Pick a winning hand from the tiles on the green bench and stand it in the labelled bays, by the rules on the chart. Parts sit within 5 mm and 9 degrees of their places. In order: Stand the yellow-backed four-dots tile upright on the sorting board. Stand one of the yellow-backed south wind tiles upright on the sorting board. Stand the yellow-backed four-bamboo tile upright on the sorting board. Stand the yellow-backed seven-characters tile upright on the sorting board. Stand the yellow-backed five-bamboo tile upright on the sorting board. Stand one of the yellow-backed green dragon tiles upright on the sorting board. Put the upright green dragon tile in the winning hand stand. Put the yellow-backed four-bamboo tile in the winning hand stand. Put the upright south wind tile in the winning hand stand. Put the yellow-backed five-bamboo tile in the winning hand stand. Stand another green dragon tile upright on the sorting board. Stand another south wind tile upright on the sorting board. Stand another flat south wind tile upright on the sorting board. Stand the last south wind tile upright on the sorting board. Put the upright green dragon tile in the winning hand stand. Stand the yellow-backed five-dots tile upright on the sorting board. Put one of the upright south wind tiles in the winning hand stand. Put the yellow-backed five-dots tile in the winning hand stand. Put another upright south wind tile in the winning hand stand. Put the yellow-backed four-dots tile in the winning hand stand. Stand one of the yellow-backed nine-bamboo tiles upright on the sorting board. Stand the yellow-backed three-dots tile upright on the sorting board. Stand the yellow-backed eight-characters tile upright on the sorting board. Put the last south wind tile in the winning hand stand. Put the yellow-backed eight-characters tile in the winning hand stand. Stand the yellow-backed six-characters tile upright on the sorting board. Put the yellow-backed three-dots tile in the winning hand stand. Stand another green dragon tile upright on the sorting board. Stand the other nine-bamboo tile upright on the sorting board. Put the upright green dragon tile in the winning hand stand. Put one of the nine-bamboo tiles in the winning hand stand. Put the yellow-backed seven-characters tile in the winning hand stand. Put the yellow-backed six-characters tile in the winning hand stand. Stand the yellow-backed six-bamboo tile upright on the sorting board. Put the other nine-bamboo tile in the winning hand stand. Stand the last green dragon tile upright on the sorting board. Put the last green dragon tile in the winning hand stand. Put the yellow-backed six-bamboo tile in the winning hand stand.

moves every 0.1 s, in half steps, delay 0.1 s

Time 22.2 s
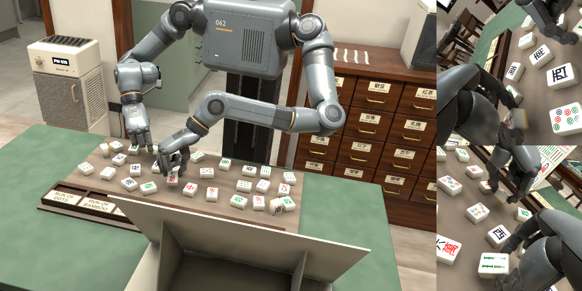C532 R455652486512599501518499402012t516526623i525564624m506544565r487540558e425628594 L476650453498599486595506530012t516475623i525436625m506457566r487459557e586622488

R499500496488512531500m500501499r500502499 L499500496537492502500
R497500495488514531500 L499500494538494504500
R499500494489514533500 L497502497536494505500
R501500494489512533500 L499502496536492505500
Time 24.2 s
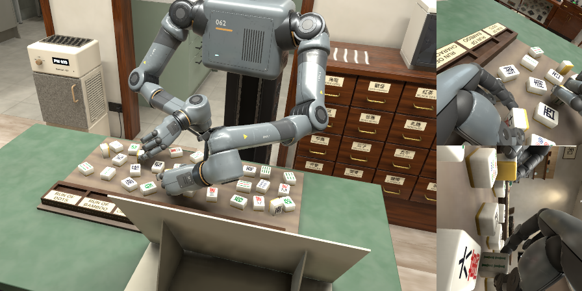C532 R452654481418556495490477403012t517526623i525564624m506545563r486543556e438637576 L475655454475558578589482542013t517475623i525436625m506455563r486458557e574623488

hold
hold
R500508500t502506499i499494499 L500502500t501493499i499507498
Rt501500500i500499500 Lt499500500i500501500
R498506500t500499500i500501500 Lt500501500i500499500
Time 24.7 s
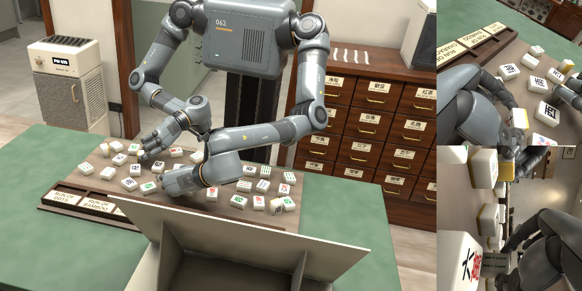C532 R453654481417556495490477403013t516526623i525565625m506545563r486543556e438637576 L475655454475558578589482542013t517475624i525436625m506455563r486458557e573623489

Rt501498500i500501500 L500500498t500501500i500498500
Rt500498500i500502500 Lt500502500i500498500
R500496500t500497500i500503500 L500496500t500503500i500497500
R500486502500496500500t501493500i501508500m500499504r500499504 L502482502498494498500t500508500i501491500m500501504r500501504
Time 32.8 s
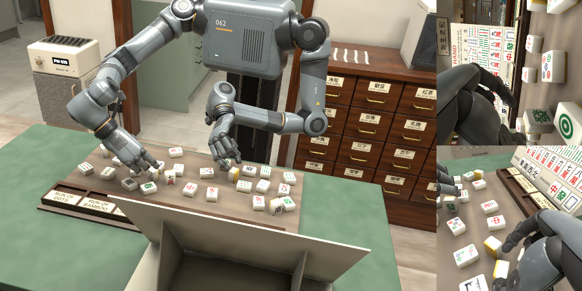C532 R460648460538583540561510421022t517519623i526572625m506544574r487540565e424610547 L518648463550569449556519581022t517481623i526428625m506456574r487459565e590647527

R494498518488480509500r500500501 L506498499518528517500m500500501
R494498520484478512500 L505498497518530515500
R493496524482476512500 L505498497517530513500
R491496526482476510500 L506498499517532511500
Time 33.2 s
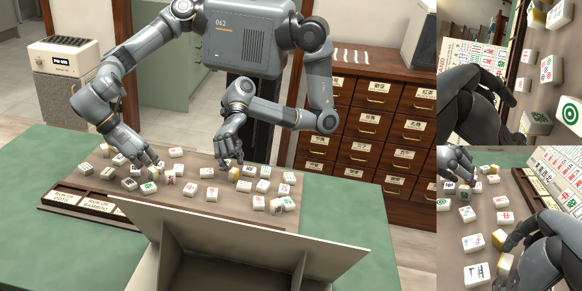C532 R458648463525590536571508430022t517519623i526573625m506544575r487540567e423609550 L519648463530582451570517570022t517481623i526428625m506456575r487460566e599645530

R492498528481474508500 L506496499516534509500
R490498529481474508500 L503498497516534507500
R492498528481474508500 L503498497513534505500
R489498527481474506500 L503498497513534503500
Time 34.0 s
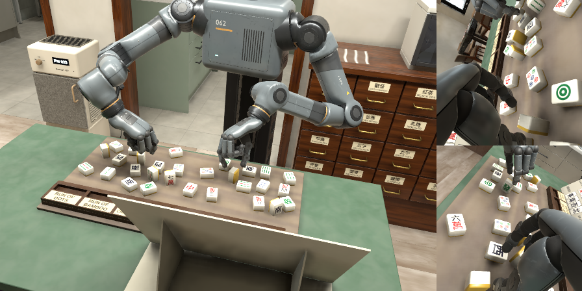C532 R453647475505599512592500461022t517519623i526573625m506544575r487540567e417610562 L520647462500593462595512529022t517481623i526428625m506456575r487460566e616636524

R491500516488484501500 L502500500506536499500
R495504515490488502500 L502500500504536499500
R497506513492490502500 L502500498502538502500
R496508509494492499500 L502500498502538502500
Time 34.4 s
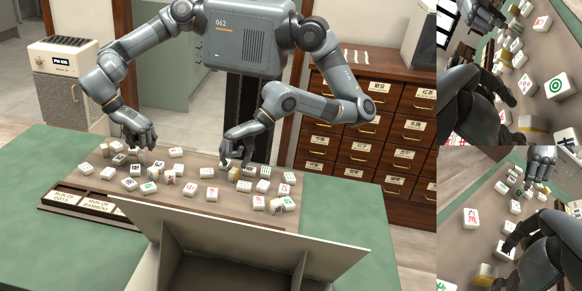C532 R452647478503600503596498472022t517519623i526573625m506544575r487540567e415611567 L519647462490594467599510501022t517481623i526428625m506456575r487460566e622629518

R497506505496494499500e495496507 L502500500500538500500
R498506502 L502502500498534500500
R498502502 L502500500500520500500
hold
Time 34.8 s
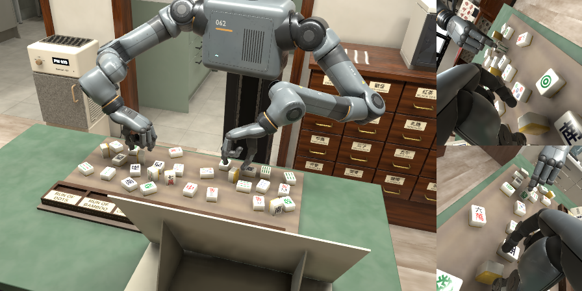C532 R451648480503600499597497476022t517519623i526573625m506544575r487540567e414610569 L520647462481594470596511473022t517481623i526428625m506456575r487460566e625624512

hold
hold
R500516500500498500500t500505500i500495500 L500516500t500495500i499505500
R500530500t500511500i499490500 L500530500500498502500t500489500i499511500
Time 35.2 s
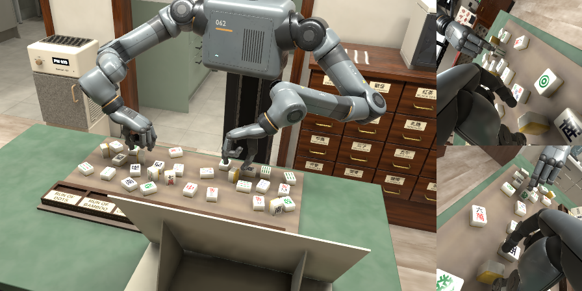C532 R451649480503600500597497476022t517519623i526573625m506544575r487540567e414610569 L520647462480594471595511470022t517481623i526428625m506456575r487460566e625623511

R500528500500498500500t500511500i499489500 L500530500t500489500i499511500
R500520500t500501500i500498500 L500522502t500498500i500502500
R500512500t501505499i500495499m500500498r500500498 Lt501495499i500506498m500500498r500500499
Rt501510498i499491497m500500497r500500497 L500504500t501490497i499510496m500500497r500500497
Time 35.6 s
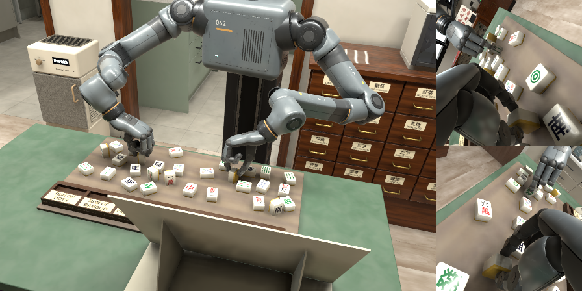C532 R451654480503600500598497478009t517528624i525563625m506544575r487540567e415612569 L520653462480594471595512471009t516472624i525437625m506456575r487460566e625624513

Rt501513497i499488496 Lt501487497i499512496
Rt501512497i499488496m500500497r500500497 L500498500500498500500m500500497r500500497
Rm500500497r500500497 L500482500500496500500t502489497m500500497r500500497
R500496500m500500497r500500497 L500464500500492500500t503489497m500500497r500500497
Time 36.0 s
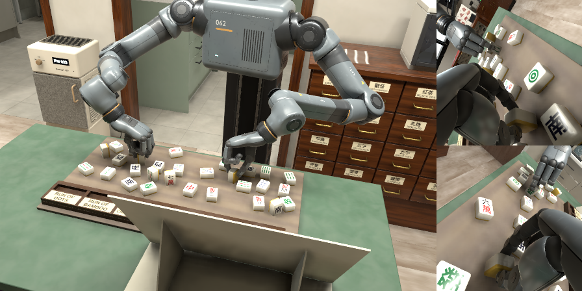C532 R451655480503600500598497478006t516530623i525562624m506544572r487540564e416612569 L520653462480594471595512472006t515470623i525439624m506456572r487460563e625625514

R500482500500506500500m500500497r500500497 L498456498500482500500i499511496m500500497r500500497
R500464500500514500500 L497460495500474500500
R498456498500524498500t503512497m500500497r500501497 L495474489500470500500m500500497r500499497
R496460493500532498500 L495490485500466500500
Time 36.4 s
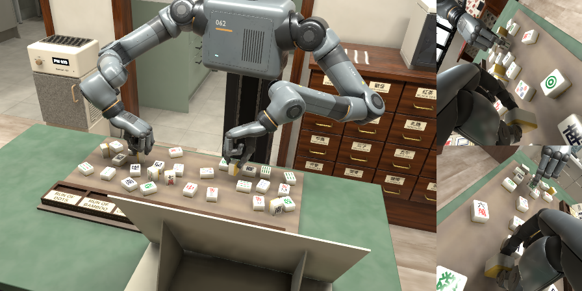C532 R451651480503600499596497473006t516530623i525562624m506544568r487540560e415611570 L519645461484594469598512484006t516470623i525438624m506456568r487460560e625625513

R493476487500536500500m500500497r500501498 L492500481500464500500m500500497
R490492484500538500500 L491500477498464500500r500499499
R487498478500536500500 L490500472498464498500
R484500475498536500500m500501499r500501499 L489500468500464500500m500499499r500499499
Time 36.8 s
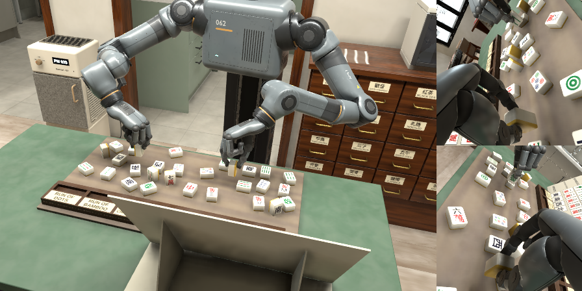C532 R450645477503600499586497448006t516531623i525562624m506544565r487541557e413610574 L518644457492594466599512511006t516470623i525438624m506456565r487459558e620629514

R483500469498536500500 L486500464500464500500
R482500465500536500500 L485500460498464500500
R479500462500536500500 L486498454498464500500
R477500458498536500500 L483500450500464498500
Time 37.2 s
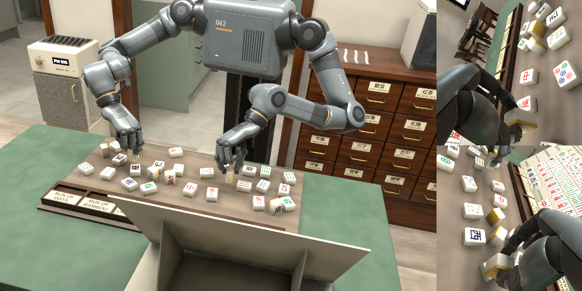C532 R446645470502600498568497427006t516531623i525562624m506545564r486542556e414611574 L516644449502594465592512538006t516470623i525438624m506455564r487458557e611634512

R475500452498536500500 L483500450500464498500
R475498450498538500500 L483498450498464500500
R475498450498538500500 L483498449498464500500
R473498451498536500500 L483500450500464500500
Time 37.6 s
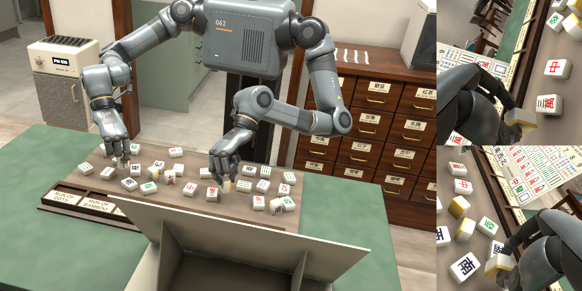C532 R440645460502600497545497411006t516531623i525562624m506545564r486542556e416612569 L512644438512594468578512562006t516470623i525438624m506455564r487458557e599636507

R473500451500536500500 L485500452500464500500
R475500450500536502500t504512497 L486500454498464500500
R478500454498536502500 L485498458498464498500
R479498460498536500500 L487498460500464498500
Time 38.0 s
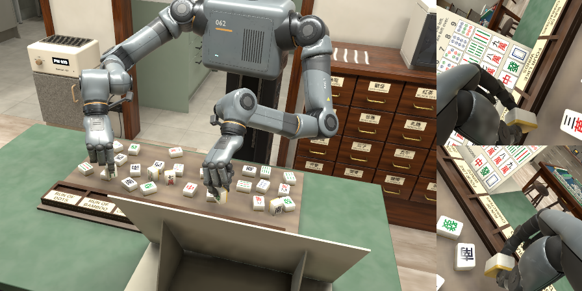C532 R434645449501600497518497402006t516531623i525562624m506545564r486542556e419613561 L509644427520594472558511581006t516470623i525438624m506455564r487458557e586635501

R482498465498538500500 L488498466500464500500
R483500469500538502500 L491500469498464500500
R486502474500536502500 L492502473498464500500
R489504478500536500500 L493504477498464500500
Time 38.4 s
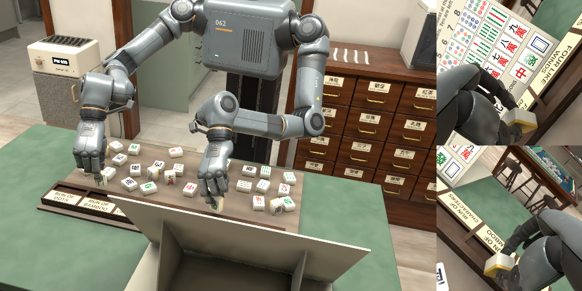C532 R430645441500600497490497401006t517530623i525562624m506545564r486542556e423614554 L507644419527594479533511594006t516470623i525438624m506455564r487458557e574632497

R492508481498536500500 L494506483500468500500t504489497r500499500
R493510487498536502500 L495508489500474500500
R496510493500530502500 L498508492500482498500
R499506496500524500500 L499506494498488498500e492488492
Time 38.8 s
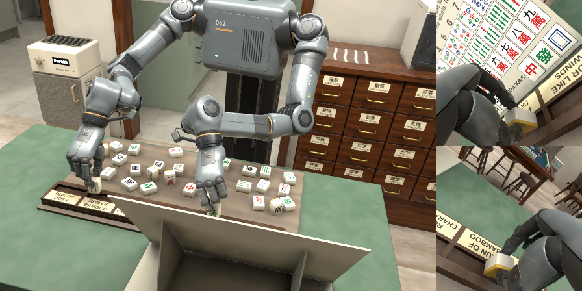C532 R428647436499600496463496407006t517530623i525562624m506545564r486542556e428616549 L506646415531594487509511599007t516470623i525438624m506455564r486457557e565628495

hold
hold
hold
hold
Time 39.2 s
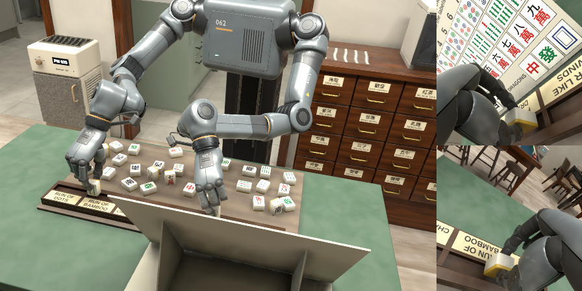C532 R427647436498600496453496412006t517530623i525562624m506545564r486542556e429617548 L505646415533594487504512599007t517470623i525438624m506455564r486457557e564627494

hold
R497504503502506500500 L498502500502496502500e499496496
R493510504504510499500 L497506503502492502500e498492492
R495514503504508499500 L497510503
R498514502 L498514502e507496496
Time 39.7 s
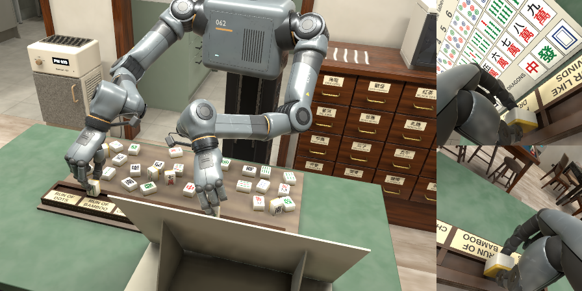C532 R427649436499600498450498413006t517530623i525562624m506545564r486542556e430617548 L505647415532594489501511599007t517470623i525438624m506455564r486457557e563626493

R498514500 L498516502e507498496
R496514501 L498514500
hold
L498502500
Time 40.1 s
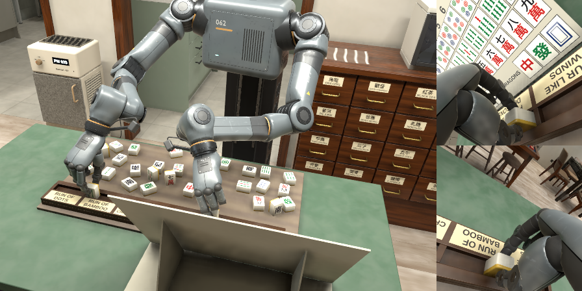C532 R426652436499600499449498414006t517530623i525562624m506545564r486542556e430618548 L505650415533594489500511599007t517470623i525438624m506455564r486457557e564626493

hold
hold
hold
R498502502 L498500500
L496500501
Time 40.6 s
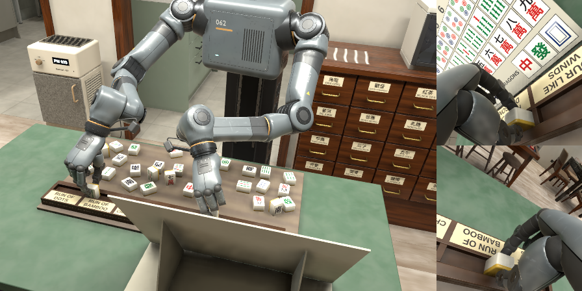C532 R426652437499600499449498414006t517530623i525562624m506545564r486542556e430618548 L505651415532594489500511599007t517470623i525438624m506455564r486457557e564626493

R498502500
hold
hold
R498504500t502509497i499491497 L498502500t501492498i499508498
Rt501503499i500497499 Lt501497499i500503499
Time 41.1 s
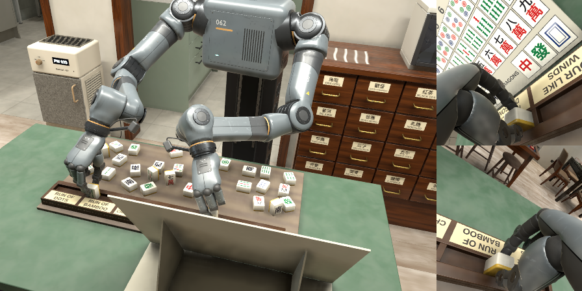C532 R426652437499600499449498414006t517530623i525562624m506545564r486542556e430618548 L504651415533594489500511599007t517470623i525438624m506455564r486457557e564626493

Rt500499500i500501500 Lt500501500i500499500
R498502500t500499500i500501500 Lt501501500i500499500
Rt500498500i500502500 L500500500t500502500i500498500
R500498500t500498500i500502500 L500498500t500502500i500498500
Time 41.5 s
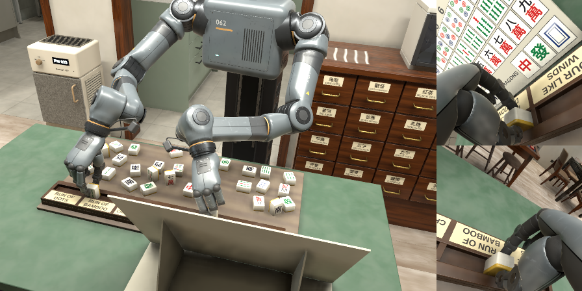C532 R426652437499600499449498414009t517529623i525564625m506545564r486542556e430618548 L504651415532594489500511599009t516471623i525437624m506455564r486457557e564626493

R502488500t500494500i500506500m500500502r500499502 L504488499501494504500t501506500i501494500m500500502r500501501
R504476501500504500500t500493500i501507500m500499505r500499505 L506476499502488510500t501507500i501493500m500501505r500501505
R512470508498508500500m500498507r500499505 L515472503502482518500m500502507
R523472513498510500500m500499507r500499506 L528474508503476522500m500501507r500501505
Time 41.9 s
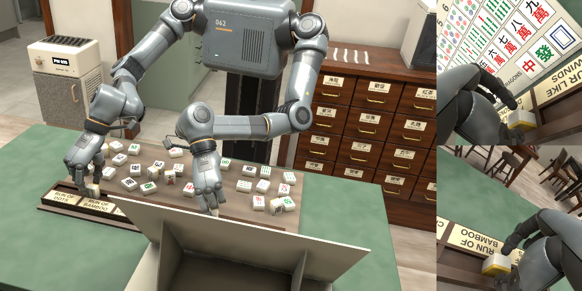C532 R426650437499600499447499415016t517524623i526569625m506545566r487541558e430617548 L504648415529595492496510599017t517476623i526431624m506455566r487458558e563625492

R534484523500516500500m500500506r500499505 L546484513501474524500m500500506r500501505
R546496531500520500500r500499504 L557494516499472525500i500499501r500501504
R560500538500522500500 L573500523499472525500r500501503
R567500545500524500500m500500501r500500501e518522508 L582500527499472525500m500500501
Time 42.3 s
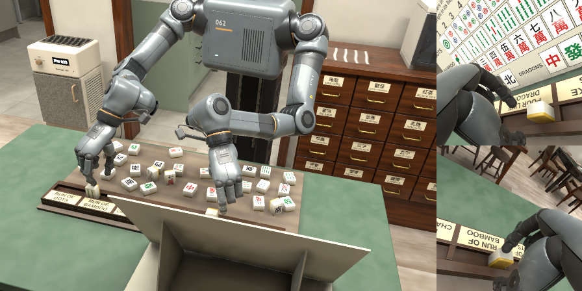C532 R433646442499600498438498422020t517521623i526572625m506544574r487540565e432620549 L513645418512599496475507597020t517479623i526428625m506456574r487459565e568630496

R574500549500524502500r500500501e522524507 L590500529497472525500
R575500551500524502500e528526504 L591500531495472524500r500500501
R569504546500524500500e531526501 L582504529495472524500
R562506542500522500500e531522499 L573506525495472524500
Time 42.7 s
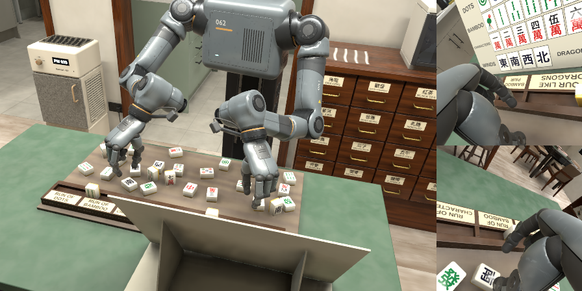C532 R449646452497600497425496434020t517521623i526572625m506544575r487540566e437626551 L531645425493600494454502589021t517479623i526428625m506456575r487460566e579639507

R550510534502516500500 L560512522493472522500
R538512526502512500500 L545514519490474521500
R524510517500508500500 L530512514492478518500
R514508509500506500500 L518508508493482514500
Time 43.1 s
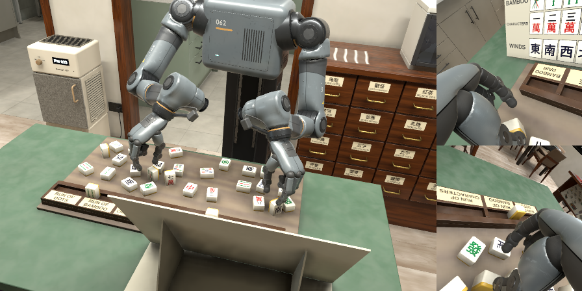C532 R460648460497600497417496445020t517521623i526572625m506544575r487540567e442630551 L545647429477596485437497577021t517479623i526428625m506456575r487460567e586645520

R507504505 L509504502495490507500
L502502502
hold
hold
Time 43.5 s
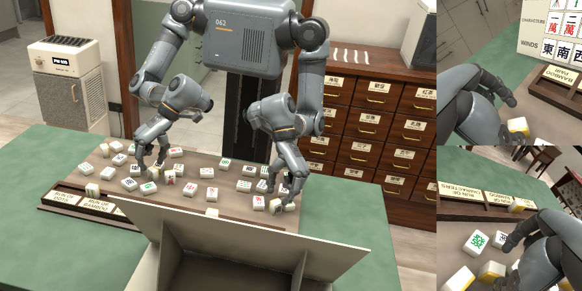C532 R462649461497600497415496447020t517521623i526572625m506544575r487540567e444631552 L547648430472594480431495572021t517479623i526428625m506456575r487460567e586646525

R500514500502500502500t500502500i500499500 L500516502500498500500t500498501i500504500
R498528502502502502500t500508500i499493500 L500530502500496500500t500493501i499510500e508502510
R498528502502502500500t500511500i499489500 L500528502t500489500i500507499
R500522502t500501500i500497500 L500520500t500493500i500507500
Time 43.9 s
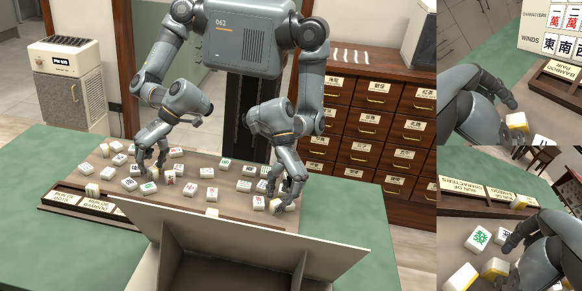C532 R462652462497600499415496448014t517525623i525568625m506544575r487540567e444632552 L547652430473594479430495571014t517476624i525434626m506456575r487460567e587646526

R500512502t501504499i500497499m500500499r500500499 L498512500t500496500i500504500
Rt501508498i499493498m500500497r500500497 Lt500500499i500502499
Rt501513497i499488497 Lt500495498i499506497m500500499r500500498
R500496500m500500497r500500497 L500500500t501489497i499510496m500500497r500500497
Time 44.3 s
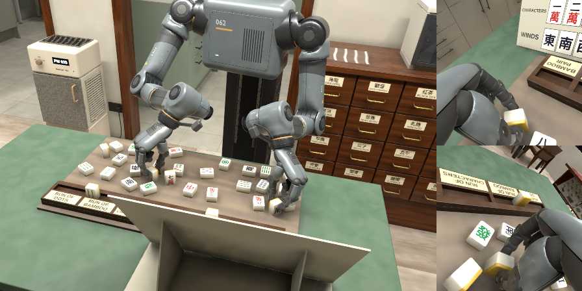C532 R462655462497600499415497448007t517530623i525563624m506544573r487540565e444632553 L547654431473594479430495571008t517472624i525437625m506456575r487460567e587647527

R500482500500498500500m500500497r500500497 L500486500500504500500t501487497i499511497
R500464498500496500500t502511497i499489496m500500497r500500497 L498466498500508500500t502488497m500500497r500500497
R492456492500492500500m500500497r500500497 L482446494500516500500i499512496m500500497r500500497
R484460485500488500500t503512497m500500497r500500497 L463434490500524500500m500500497r500500497
